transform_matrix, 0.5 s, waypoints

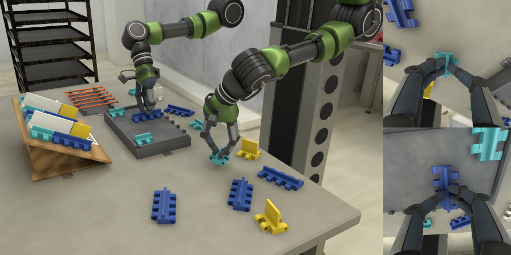R 402 -159 61, 0 -2 -100, 1 -100 2, 3, tips 0 -10 145, 12 10 146, -12 10 146. L 339 163 48, 0 1 -100, 57 -82 0, 2, tips 0 9 145, 12 -10 146, -12 -10 146. Base. Camera 802 807 482, -46 -78 -42, -86 50 1
right matrix: 1.000 0.009 0.000 0.402 0.009 -1.000 -0.017 -0.159 0.000 0.017 -1.000 0.061; gripper: 0.003; thumb: 0.000 -0.010 0.145; index: 0.012 0.010 0.146; middle: -0.012 0.010 0.146
left matrix: 0.818 0.575 0.002 0.339 0.575 -0.818 0.006 0.163 0.005 -0.004 -1.000 0.048; gripper: 0.002; thumb: 0.000 0.009 0.145; index: 0.012 -0.010 0.146; middle: -0.012 -0.010 0.146
base: 0.000 0.000 0.000

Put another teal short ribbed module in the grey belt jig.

right matrix: 0.998 -0.062 -0.008 0.393 -0.062 -0.998 -0.013 -0.162 -0.007 0.013 -1.000 0.083; gripper: 0.016; thumb: 0.000 -0.018 0.145; index: 0.012 0.018 0.146; middle: -0.012 0.017 0.146
left matrix: 0.921 0.389 -0.001 0.410 0.389 -0.921 0.002 0.052 0.000 -0.002 -1.000 0.098; gripper: 0.000; thumb: 0.000 0.002 0.142; index: 0.012 -0.005 0.144; middle: -0.012 -0.006 0.145
